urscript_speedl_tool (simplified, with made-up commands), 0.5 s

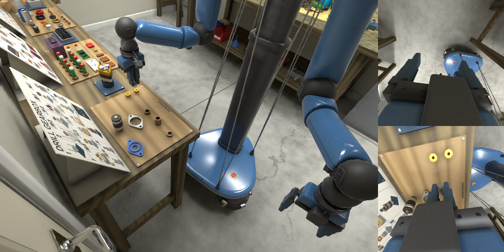R -194 560 730, 0 100 -1, 74 1 67, 15. L 346 560 183, 0 100 0, -79 0 61, 94. Base. Camera 1484, 6 75 66, 100 -7 0

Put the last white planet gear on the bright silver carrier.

right: speedl(in_tool([0.266, -0.056, -0.079, 0.00, 0.00, 0.00]), a=5)
right: rq_move(238)
left: speedl(in_tool([0.000, 0.000, 0.000, 0.00, 0.00, 0.00]), a=5)
left: rq_move(0)
set_base([0.000, 0.000, 0.000])
